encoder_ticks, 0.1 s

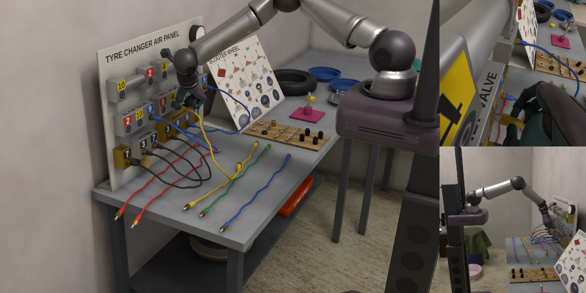R joints 12 72 48 72 91 -74 -15, 691 45 989, 42 11 -90, -14 -97 -18, 2, tips 16 33 107, 19 56 108, 6 45 62, -10 43 56, -22 41 51. Torso joints 847. Base. Camera -173 1310 1616, 44 -78 -45, -87 -50 1
2188,2869,2598,2866,3078,1209,1878,2,16,33,107,19,56,108,6,45,62,-10,43,56,-22,41,51,847,0,0,2048

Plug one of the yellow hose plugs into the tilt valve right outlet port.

2184,2873,2598,2852,3079,1209,1868,0,17,41,104,20,48,104,6,45,62,-10,43,56,-22,41,51,847,0,0,2048
